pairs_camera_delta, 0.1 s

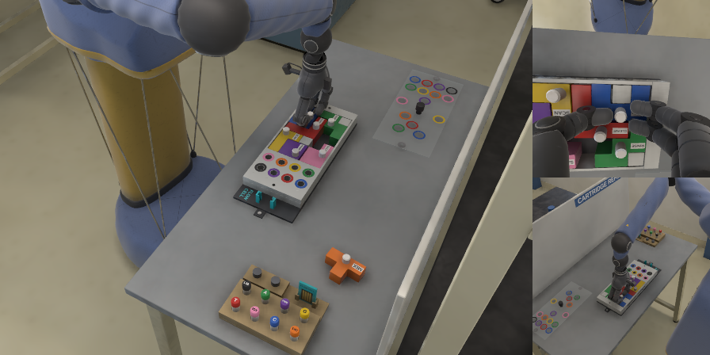R 122 -169 1546, 1 63 78, 50 -67 54, 22, tips 0 -24 158, 15 21 160, -15 21 160. Base. Camera 1916, 1 -68 -74

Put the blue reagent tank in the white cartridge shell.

position x=+0 y=-1 z=-2 rotation rx=+0.1 ry=+0.0 rz=+0.0 grip=+1 thumb thumb_x=+0 thumb_y=-1 thumb_z=+2 index index_x=+0 index_y=+0 index_z=+0 middle middle_x=+0 middle_y=+0 middle_z=+0
